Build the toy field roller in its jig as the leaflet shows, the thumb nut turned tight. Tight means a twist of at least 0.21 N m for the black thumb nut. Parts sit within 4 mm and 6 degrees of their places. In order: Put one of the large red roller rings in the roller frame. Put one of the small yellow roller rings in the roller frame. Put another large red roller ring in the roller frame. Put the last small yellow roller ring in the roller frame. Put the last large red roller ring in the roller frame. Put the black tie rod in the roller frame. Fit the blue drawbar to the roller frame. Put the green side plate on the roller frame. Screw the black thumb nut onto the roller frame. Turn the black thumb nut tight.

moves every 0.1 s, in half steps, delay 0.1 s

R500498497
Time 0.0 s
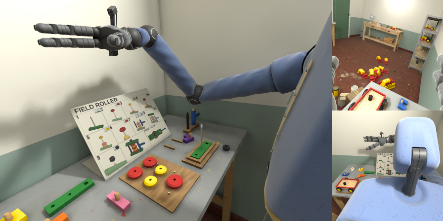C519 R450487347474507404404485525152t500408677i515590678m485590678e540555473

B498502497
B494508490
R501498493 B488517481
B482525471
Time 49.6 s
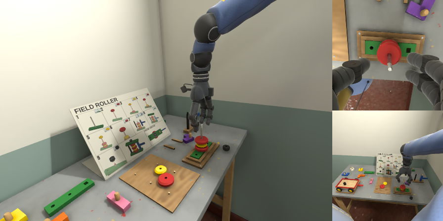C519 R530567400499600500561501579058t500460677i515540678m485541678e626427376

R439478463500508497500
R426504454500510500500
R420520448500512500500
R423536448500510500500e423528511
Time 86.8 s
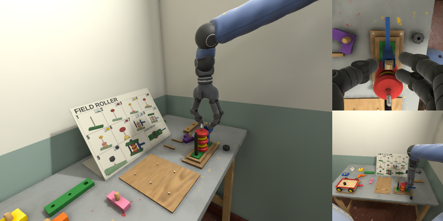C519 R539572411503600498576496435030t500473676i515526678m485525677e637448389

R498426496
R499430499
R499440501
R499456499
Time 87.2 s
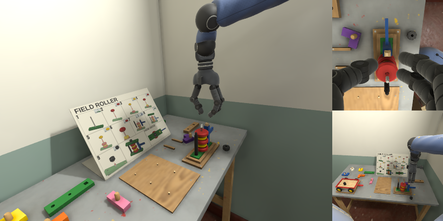C519 R539557411503600498576497435031t500473676i515526678m485526678e638440384

R497476497
R498490496
hold
hold
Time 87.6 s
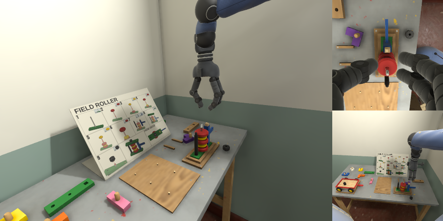C519 R539552411503600498576496435031t500473676i515526678m485526678e638437382

B501500501
B506501510
B515504526
B524506543
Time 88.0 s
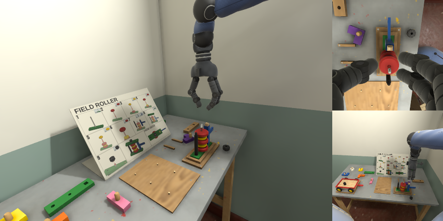C519 R535551412503600498577497436031t500473676i515526678m485526678e636437384

B531508555
B535509561
B536509561
B532508555
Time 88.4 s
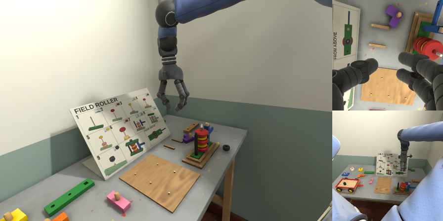C519 R499552416504600498587496450031t500473676i515526678m485526678e606437403

B524507542
B515504526
hold
hold
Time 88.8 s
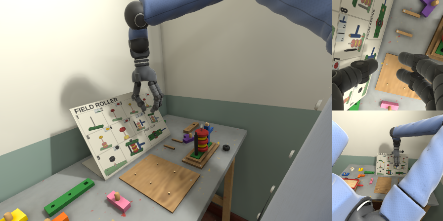C519 R476552415504600499591496459031t500473676i515526678m485526678e580436415

R501498499
hold
hold
hold
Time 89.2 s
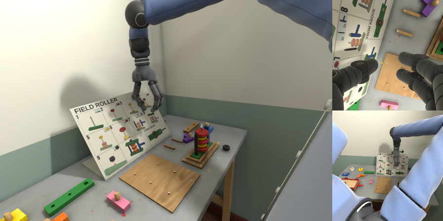C519 R476552415504600499591496459031t500473676i515526678m485526678e579437416

hold
hold
R498472496t500492501i500508500m500508500e497466476
R494448492t500489501i500510500m500511500e495446461
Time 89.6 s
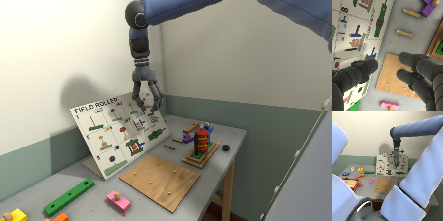C519 R476551415504600499591496459031t500473676i515526678m485526678e579437416

R481442477t500490500i500509500e487458467
R464458462500502500500
R448480450500506500500
R438500438500506500500
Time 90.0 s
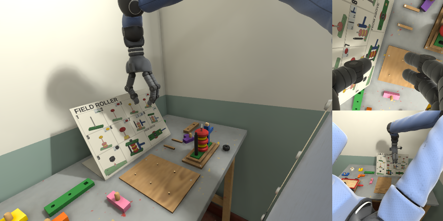C519 R471541410503600499591497458052t500462676i515536678m485536678e576427408

R431510427501506501500
R427510423501506501500e428510483
R426508421500506503500e427510479
R426508421500506503500e427514479
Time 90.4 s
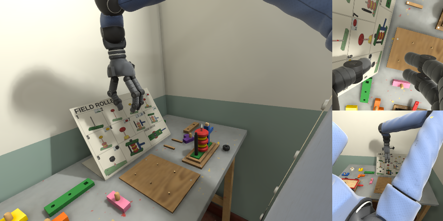C519 R456543395503600500589497454052t500462676i515536678m485537678e562429405

R427512423500506503500e424518479
R426512424500506503500e424520477
R426512424500506503500e425520472
R427510423500506503500e423520468
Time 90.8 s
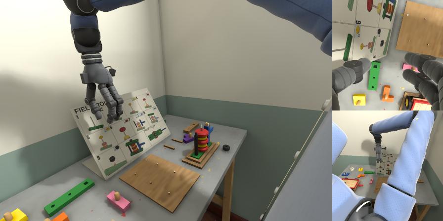C519 R439546379502600500586498450052t500462676i515536678m485537678e545431399

R426510421500508503500e423520465
R427514423500506503500e423522462
R431528427500504503500e425530464
R436544434500506503500
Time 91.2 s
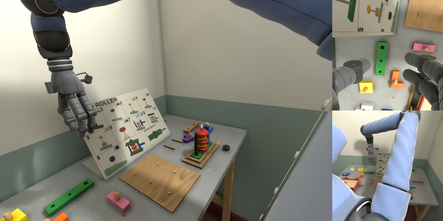C519 R423549362501600500584499446052t500462676i515536678m485537678e528434391

R448564444
R460580455500504503500
R475590471
R488590486
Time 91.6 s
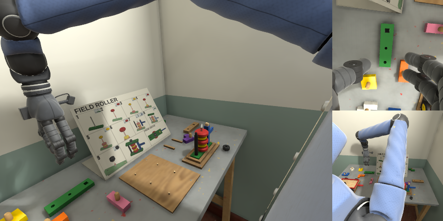C519 R412565351500600500582500443052t500462676i515536678m485537678e514444385

R497576494e477560519
R501554499e485550519
R504528498
hold
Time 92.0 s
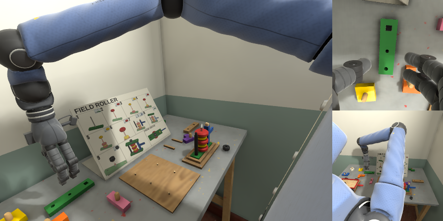C519 R411580351500600500582500443052t500462676i515536678m485537678e508456388

hold
hold
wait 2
R501498501
hold
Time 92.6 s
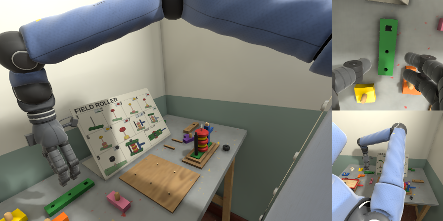C519 R412580350500600500582500443052t500462676i515536678m485537678e508457389

hold
hold
R500518500
R501540501
